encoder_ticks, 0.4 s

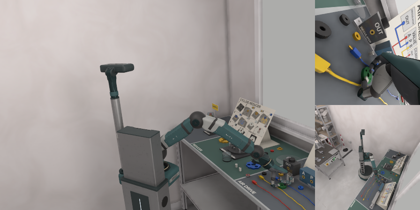R joints 75 45 81 13 -32, 232 -681 -2, -27 -23 -93, 64 -77 0, 26, tips 16 19 106, 17 75 108, 6 44 66. Torso joints 526. Base. Camera -1178 -960 906, 77 57 -28, 57 -82 -11
2906,2554,2972,2190,1682,26,16,19,106,17,75,108,6,44,66,526,0,0,2048

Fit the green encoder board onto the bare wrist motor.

2916,2570,2928,2266,1917,11,16,22,106,17,72,107,6,45,64,526,0,0,2048
